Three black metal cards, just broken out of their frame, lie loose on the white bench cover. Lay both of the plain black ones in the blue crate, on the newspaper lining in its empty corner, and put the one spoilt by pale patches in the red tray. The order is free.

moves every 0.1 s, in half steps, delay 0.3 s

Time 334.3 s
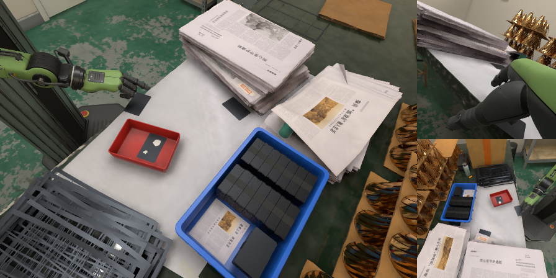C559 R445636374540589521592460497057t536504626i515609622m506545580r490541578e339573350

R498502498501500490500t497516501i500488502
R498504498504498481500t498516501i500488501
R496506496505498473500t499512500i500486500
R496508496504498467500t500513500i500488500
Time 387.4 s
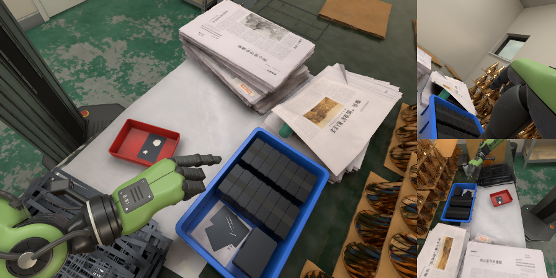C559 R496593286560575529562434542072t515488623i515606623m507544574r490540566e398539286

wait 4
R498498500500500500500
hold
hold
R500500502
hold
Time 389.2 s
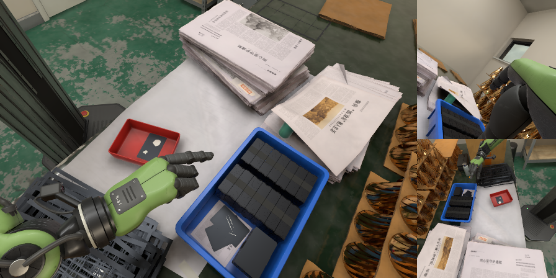C559 R494592286559574532560433544072t515488623i515606623m507544574r490540566e397538285

hold
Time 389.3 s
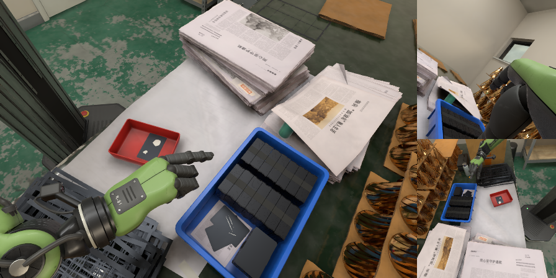C559 R494592286559574532560433544072t515488623i515606623m507544574r490540566e397538285

hold
hold
hold
hold
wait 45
done
